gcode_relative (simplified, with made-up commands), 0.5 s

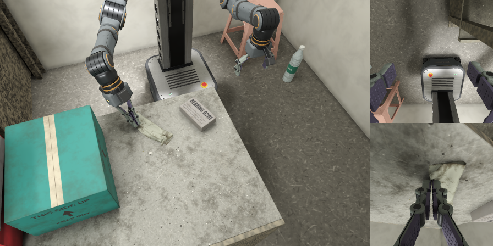R 670 -383 809, 40 23 -88, -50 87 0, 1. L 597 96 828, 0 0 -100, 0 -100 0, 106. Camera 1212 -388 1590, -52 18 -84, 32 95 1

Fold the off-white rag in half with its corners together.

T1 G91 G1 X-0.6 Y1.7 Z5.8 A0.0 B0.0 C0.0 S0.0
